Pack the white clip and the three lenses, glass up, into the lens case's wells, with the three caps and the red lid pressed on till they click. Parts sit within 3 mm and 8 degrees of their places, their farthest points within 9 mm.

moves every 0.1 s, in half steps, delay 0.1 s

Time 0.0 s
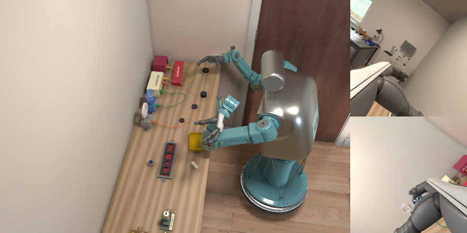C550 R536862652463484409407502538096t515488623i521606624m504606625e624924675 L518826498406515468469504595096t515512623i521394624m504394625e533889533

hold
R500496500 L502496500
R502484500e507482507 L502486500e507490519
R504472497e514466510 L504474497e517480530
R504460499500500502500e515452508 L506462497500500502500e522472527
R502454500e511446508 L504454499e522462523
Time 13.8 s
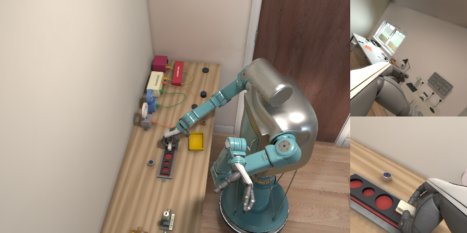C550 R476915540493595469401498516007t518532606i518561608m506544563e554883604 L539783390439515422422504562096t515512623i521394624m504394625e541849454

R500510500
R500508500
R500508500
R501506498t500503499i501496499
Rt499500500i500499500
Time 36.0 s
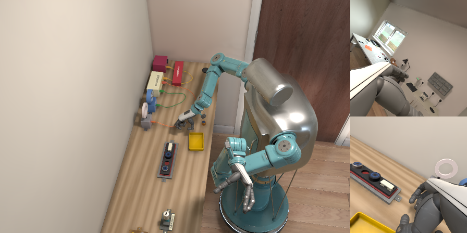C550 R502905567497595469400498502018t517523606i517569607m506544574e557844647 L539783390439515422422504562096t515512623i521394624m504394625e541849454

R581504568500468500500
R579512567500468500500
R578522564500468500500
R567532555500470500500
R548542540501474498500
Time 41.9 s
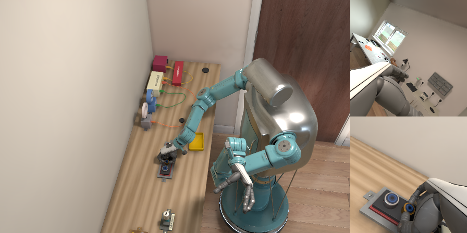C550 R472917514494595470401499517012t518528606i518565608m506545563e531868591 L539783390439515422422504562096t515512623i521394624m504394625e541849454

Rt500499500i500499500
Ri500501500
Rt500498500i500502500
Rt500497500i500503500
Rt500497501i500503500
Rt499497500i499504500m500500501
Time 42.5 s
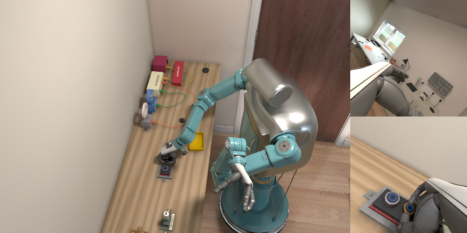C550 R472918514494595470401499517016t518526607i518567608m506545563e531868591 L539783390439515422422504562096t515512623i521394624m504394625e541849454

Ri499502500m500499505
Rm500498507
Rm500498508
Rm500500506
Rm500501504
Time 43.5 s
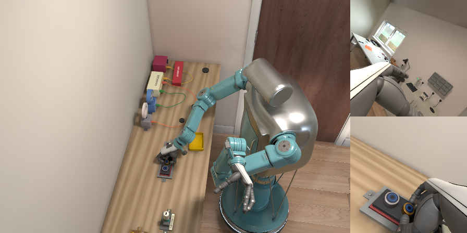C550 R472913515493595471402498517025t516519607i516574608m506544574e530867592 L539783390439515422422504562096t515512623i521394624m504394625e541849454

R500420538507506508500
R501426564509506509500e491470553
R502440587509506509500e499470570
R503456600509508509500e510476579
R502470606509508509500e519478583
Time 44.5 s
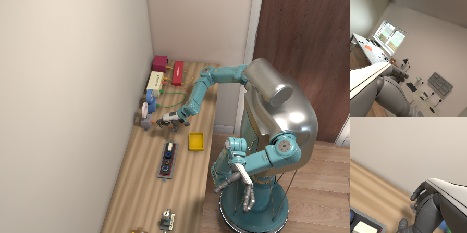C550 R473892561475596489406479527031t516515607i516579608m506544574e539853629 L539783390439515422422504562096t515512623i521394624m504394625e541849454

R511500611513506506500
R515500610513506506500
R520500610511506505500
R525500608512506503500
R529500606513506501500
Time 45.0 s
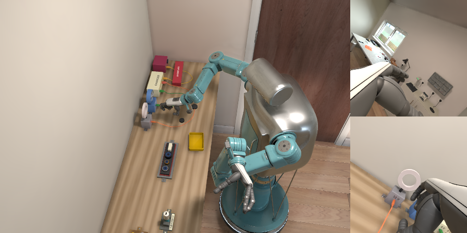C550 R477892592470595501409471529031t516515607i516579608m506544574e555841647 L539783390439515422422504562096t515512623i521394624m504394625e541849454

R533500605511504501500
R535500606509504500500
R539500606508504497500
R543500603509506495500
R546500602507506494500
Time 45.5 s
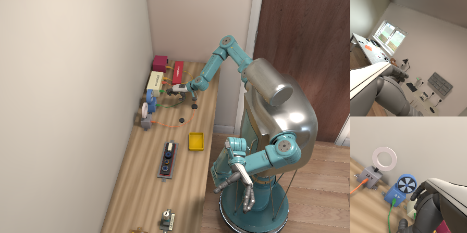C550 R487892623471595512410469530031t516515607i516579608m506544574e570821656 L539783390439515422422504562096t515512623i521394624m504394625e541849454

R546500600505504494500e549424507
R551500600505504494500e550434501
R551500600503504493500e546438497
R554500599502504492500
R556498598501504489500
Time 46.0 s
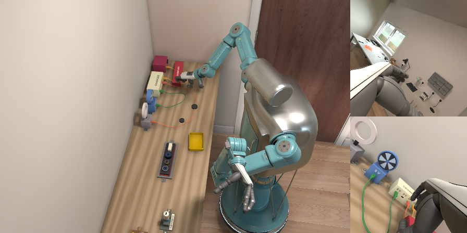C550 R500892648476596516409472532031t516515607i516579608m506544574e583802656 L539783390439515422422504562096t515512623i521394624m504394625e541849454

R560502595499504488500
R557504596498504490500
R557506596498504490500
R557510596496502489500
R558516595493502490500
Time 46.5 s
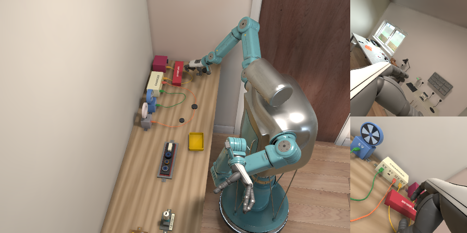C550 R516893674486598515408482535031t516515607i516579608m506544574e593796655 L539783390439515422422504562096t515512623i521394624m504394625e541849454

R558522595492504490500
R556532594492504490500
R553542590491504491500
R548560582491504491500
R542572567491504491500
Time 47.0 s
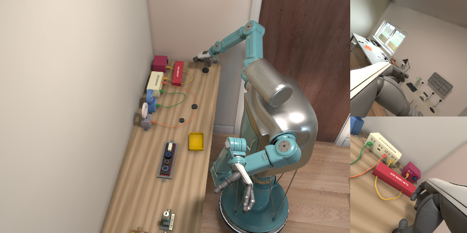C550 R531902699495600506408493539031t516515607i516579608m506544574e599810657 L539783390439515422422504562096t515512623i521394624m504394625e541849454

R526572545493502492500
R513564526494502495500
R505546513
R502528505
R502512501501502498500
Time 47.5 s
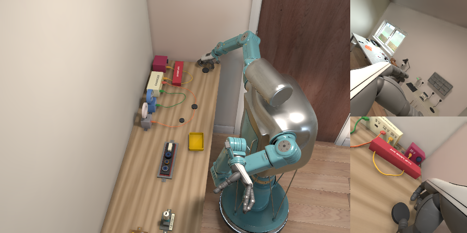C550 R537918708499600500409499541031t516515607i516579608m506544574e594824658 L539783390439515422422504562096t515512623i521394624m504394625e541849454

R500504500
hold
hold
hold
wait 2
Re492494503
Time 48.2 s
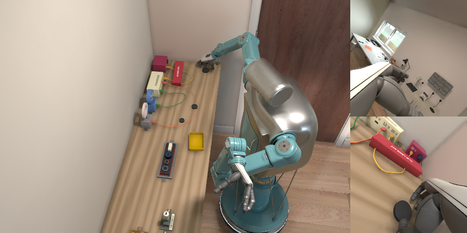C550 R537919708500600500409500542031t516515607i516579608m506544574e594824658 L539783390439515422422504562096t515512623i521394624m504394625e541849454

Re484488501 Le502500501
hold
Re484492501 Le497500501
hold
Re485492500
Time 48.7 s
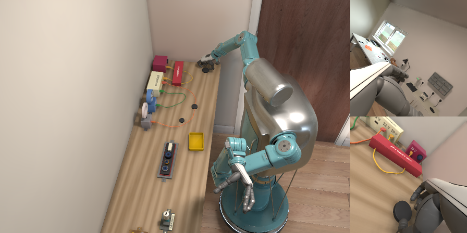C550 R537919708500600500409500542031t516515607i516579608m506544574e590822659 L539783390439515422422504562096t515512623i521394624m504394625e541849454

Re480490500
hold
Re483492499
hold
Re483494499
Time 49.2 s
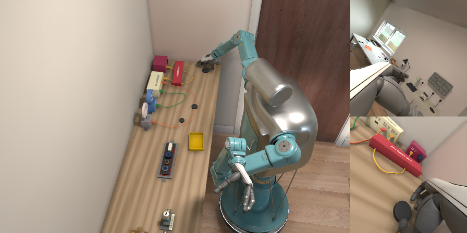C550 R537919708500600500409500541031t516515607i516579608m506544574e586819659 L539783390439515422421504562096t515512623i521394624m504394625e541849454

Re481492498
hold
R500500500e486496498
Re481494498
hold
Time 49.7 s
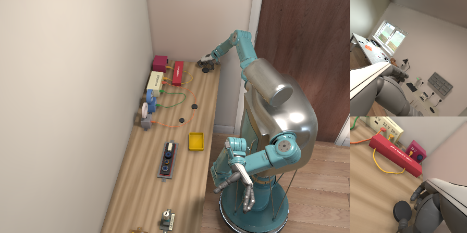C550 R537919708500600501409500542031t516515607i516579608m506544574e581818658 L539783390439515422421504562096t515512623i521394624m504394625e541849454

Re484498497
R500502500
R500514500
R497520501
R500522500
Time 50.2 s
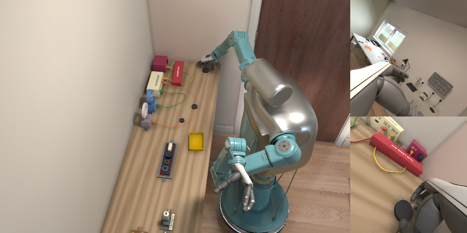C550 R536921708500600500409500542031t516515607i516579608m506544574e578819658 L539783390439515422422504562096t515512623i521394624m504394625e541849454

R500516500t500502499i500497500
R500510500t501504499i501495500
R500506500
R502504501t500501500i500499499
Rt500504499i500496498m500500498
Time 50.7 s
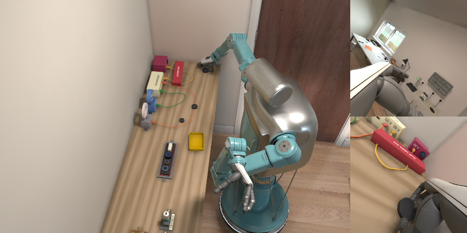C550 R537924708500600500409500542028t516517607i516576608m506544574e577822658 L539783390439515422422504562096t515512623i521394624m504394625e541849454

Rt500508499i501493498m500500497
Rt500509498i501491497m500500497
R500498500i501491498m500500497
R498480499t501509498i501491498m500500497
R497456497501498503500m500500497
R491434485506498505500m500500497
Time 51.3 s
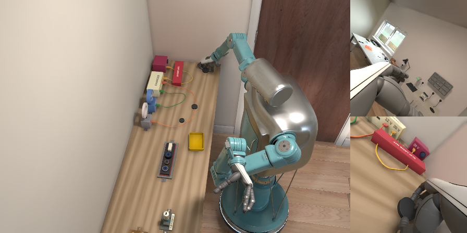C550 R536920708500600501409499541026t516519606i516575607m506544569e579818658 L539783390439515422421504562096t515512623i521394624m504394625e541849454

R483424470511500505500
R477436463511500505500m500500497
R477456463507500503500
R478470466505500504500m500500497
R479472464505498504500
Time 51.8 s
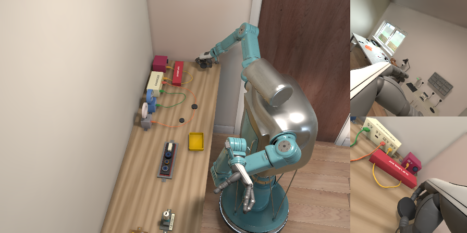C550 R531905699495599509409492541026t516519606i516575607m507544565e596807657 L539783390439515422421504562096t515512623i521394624m504394625e541849454

R473472453505498504500
R465474438506498507500m500501499
R455474429507498508500e552558491
R446478420507500510500e525556494
R441482412506500511500
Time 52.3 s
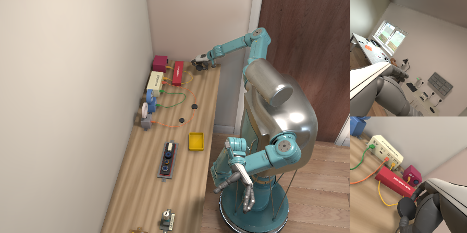C550 R522898685490598515409485539026t516519606i516575607m506545563e611820655 L539783390439515422421504562096t515512623i521394624m504394625e541849454

R439486406506498511500
R441490407504498511500
R441494407501498512500
R439498406499498511500
R442498405499498511500
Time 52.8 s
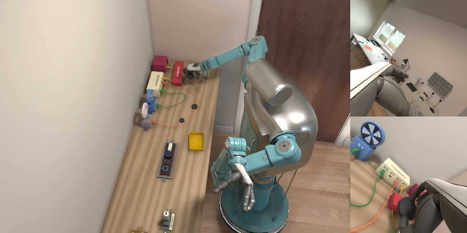C550 R506895660480596518411474537026t516519606i516575607m506545563e603832656 L539783390439515422421504562096t515512623i521394624m504394625e541849454

R444500406498498510500e412482515
R447500405496498509500e389456513
R448502402495498506500e381454505
R451500401493498506500e381466492
R454500398491498505500e386476481
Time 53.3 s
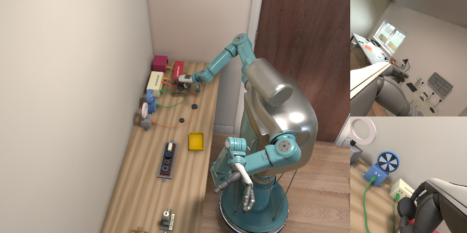C550 R491895634472595515413468537026t516519606i516575607m506545563e575824657 L539783390439515422421504562096t515512623i521394624m504394625e541849454

R459500398490498502500e396492472 Le499500497
R462502397491498500500e404506465
R465504394489496499500e409510458
R467498395489496499500e413504454
R471498394491498496500e415504446
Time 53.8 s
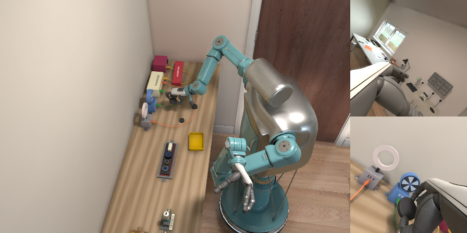C550 R480896605470595506412470537026t516519606i516575607m506545563e549824647 L539783390439515422421504562096t515512623i521394624m504394625e541849454

R477498393492498494500e419502441
R483500393493498492500e423500434
R486498392493498492500
R491500390493498490500
R496500388494498489500
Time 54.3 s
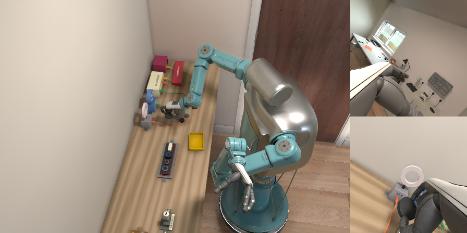C550 R475895573477597498410479538026t516519606i516575607m506545563e528826629 L539783390439515422421504562096t515512623i521394624m504394625e541849454

R498502389497498488500e444504411
R500506390498498486500e449502404
R500512390500498487500e457510401
R499522392502500486500e465518398
R499536396502500486500e476526394
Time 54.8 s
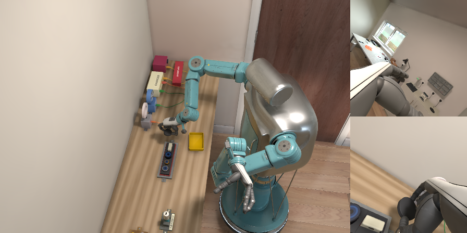C550 R475898546488599497408490537026t516519606i516575607m506545563e516828603 L539783390439515422421504562096t515512623i521394624m504394625e541849454

R499546407504498486500e486530401
R499554434503498488500e496534421
R499554460504500491500e503532446
R499540482e504522471
R501526494
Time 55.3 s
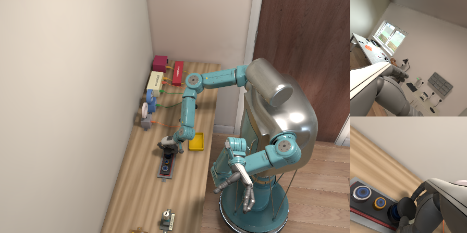C550 R475911527500600501407500537026t516519606i516575607m506545563e514836584 L539783390439515422421504562096t515512623i521394624m504394625e541849454

hold
hold
R499500502
hold
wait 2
R500502500
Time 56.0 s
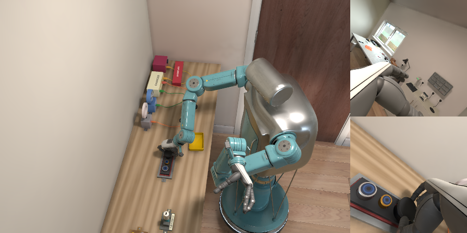C550 R475913527499600500407499537026t516519606i516575607m506545563e515837584 L539783390439515422422504562096t515512623i521394624m504394625e541849454

R501506503
R501508503
R500510500
R498510499
R500508500t499508498
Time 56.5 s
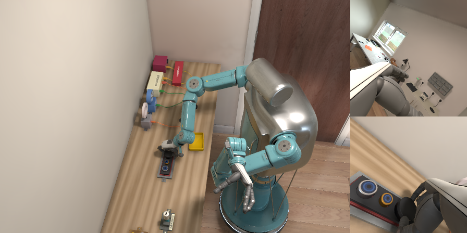C550 R475915527499600501407499537026t516519606i516575607m506545563e515838584 L539783390439515422422504562096t515512623i521394624m504394625e541849454

R500506500t500504499i501496499
Rt501500500i500500501
Rt500499500i500501500
Rt499498501i500501500
Rt499497501i500502500
Rt499496503i499503503
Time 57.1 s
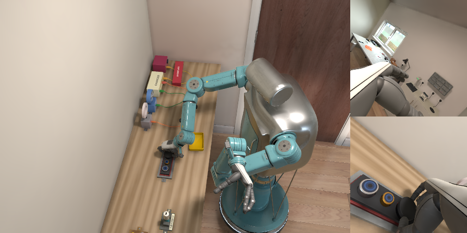C550 R475916527499600500407499537029t516518607i516578608m506545563e515839583 L539783390439515422422504562096t515512623i521394624m504394625e541849454

Ri499503503
Rm500499504
Rm500500506
Rt500499500m500500506
Ri500499500m500500506
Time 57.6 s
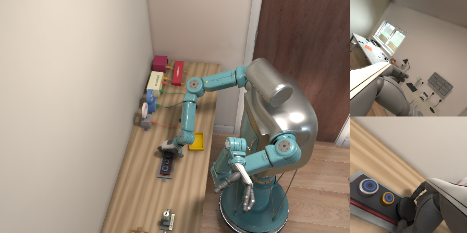C550 R475916527499600500407499537034t515514610i515581611m506544568e515839583 L539783390439515422422504562096t515512623i521394624m504394625e541849454

Rm500499505
Rm500499504
R500492500
R500478500
R488476501
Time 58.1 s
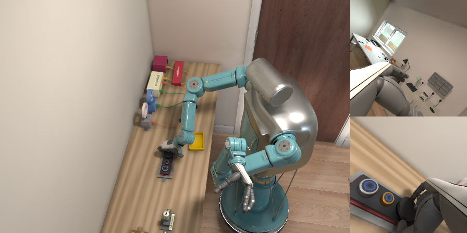C550 R475914527499600501407499537034t515513610i515580611m506543574e515838584 L539783390439515422422504562096t515512623i521394624m504394625e541849454

R470484504
R463494505
R472500505
R483506503
R494508499
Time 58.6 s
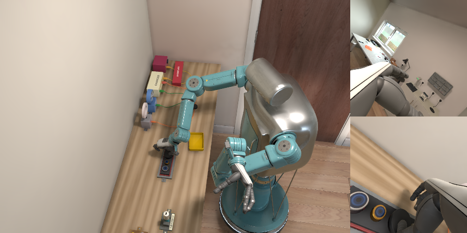C550 R468912528500600501407499537034t515513610i515580611m506543574e515837584 L539783390439515422422504562096t515512623i521394624m504394625e541849454

R500510500
R502514501
R502520501
R502524501e501506494
R501528503
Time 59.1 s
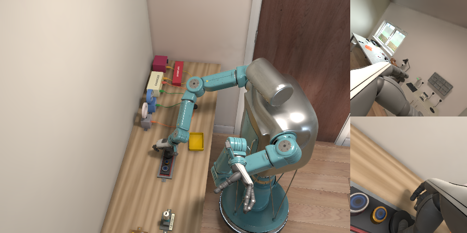C550 R468913528500600500407500537032t514515607i515580611m506543574e515838583 L539783390439515422421504562096t515512623i521394624m504394625e541849454

R501532503t502498503
R502532505t503497503
Rt504496504
hold
R500532504501500503500t504495505
Rt505495505
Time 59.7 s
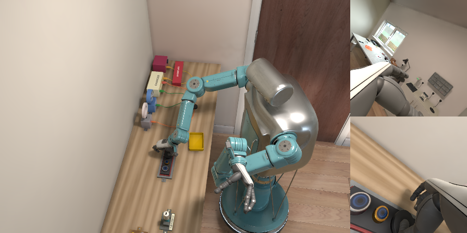C550 R468913528500600499407501537031t513515607i515580611m506543574e515838583 L540783390439515422422503562096t515512623i521394624m504394625e541849454

Rt506495505
R502520505t506494505
R502500505
R502480505t506494505
R505464504499500506500t504496503i500500499
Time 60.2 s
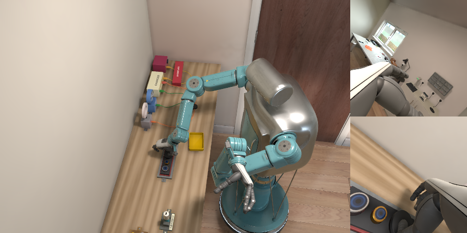C550 R468912528500600499407501536036t518511612i515580611m506543574e514837584 L539783390439515422422504562096t515512623i521394624m504394625e541849454

R507452527499498513500t498502500i500499500
R514452561495496520500t497509497i501495499m500500499e503466580
R518466590494494523500t497505495i501498497m500500501e513470605
R521480604494494523500t498504499i500497499m500501500e525482613
R525492608497496521500t499509499i501492498m500500498e536496609
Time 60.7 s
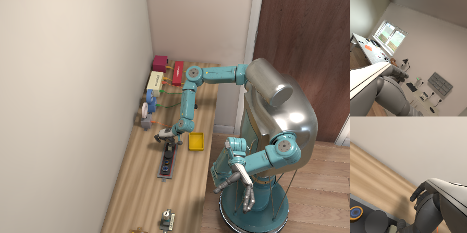C550 R471902543485599496407487533029t516516609i516577609m506543574e517830606 L539783390439515422422504562096t515512623i521394624m504394625e541849454

R530498608500496520500t500500499i500500499m499500500e545498604
R535502606503496517500t500499497m500500501e551496596
R539502606508496512500e556494589
R546502602510496507500e562492586
R551502600510496502500t500500499e571490581
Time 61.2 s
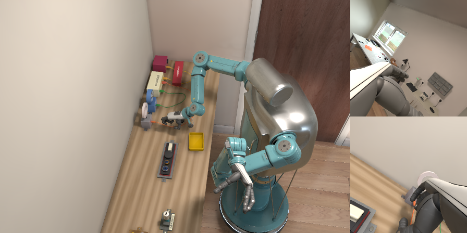C550 R480901572470595497408472529029t516517607i516576607m506544574e531828632 L539783390439515422422504562096t515512623i521394624m504394625e541849454

R555502596510496498500e582494579
R558502595510496493500e597498577
R561502594509496489500e604492570
R562502590507496485500
R563508588506494483500
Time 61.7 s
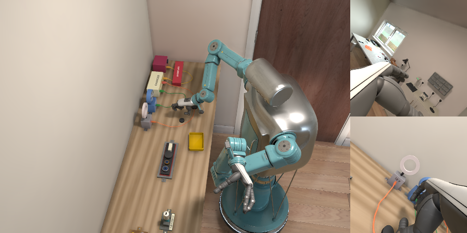C550 R495901598475597504406474523028t516517607i516577607m506544574e558826652 L539783390439515422422504562096t515512623i521394624m504394625e541849454

R563516588503494479500
R560530585499496478500
R554550580497496479500
R541562560494496480500
R525564538495496482500
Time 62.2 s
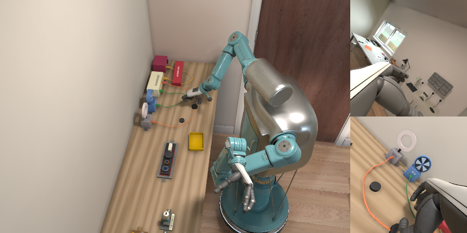C550 R512910620493600503402493518028t516517607i516577607m506544574e581822658 L539783390439515422422504562096t515512623i521394624m504394625e541849454

R511552518496496489500
R504536506498498495500
R500518500
hold
hold
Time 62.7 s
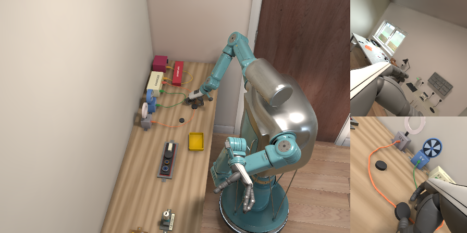C550 R514920623500600500401500516028t516517607i516577607m506544574e578823658 L539783390439515422422504562096t515512623i521394624m504394625e541849454

R500502500
R500510500
R502518501
R500520500
R500516500t500503500i500497500
